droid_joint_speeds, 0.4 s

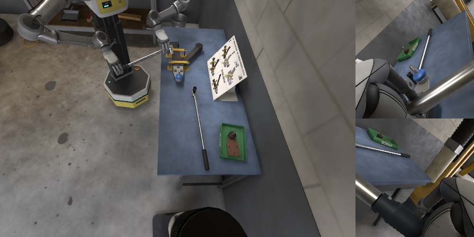R joints 65 71 -104 135 0 -71 117, 558 -235 142, 25 3 -97, 97 -9 25, 5, tips 16 32 134, 25 57 135, 6 51 134, -11 60 131. L joints 55 51 -76 130 12 -85 87, 593 121 173, 24 4 -97, -97 11 -23, 0, tips 17 -41 132, 26 -56 135, 6 -49 131, -11 -50 129. Torso joints 786. Base. Camera 1444 -520 1025, -35 36 -87, 63 77 7

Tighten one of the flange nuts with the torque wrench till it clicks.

[0.19, -0.13, 0.08, -0.71, 0.28, 0.78, -0.27, 1.00, 0.000, 0.000, 0.000, 0.000, -0.002, 0.000, 0.000, 0.000, 0.000, 0.000, 0.000, 0.000, 0.16, -0.20, 0.04, -0.48, 0.10, 0.05, -0.01, 1.00, 0.000, -0.004, -0.001, -0.001, 0.003, -0.001, 0.000, 0.003, -0.001, 0.000, 0.000, 0.000, -0.005, 0.000, 0.000, 0.000]
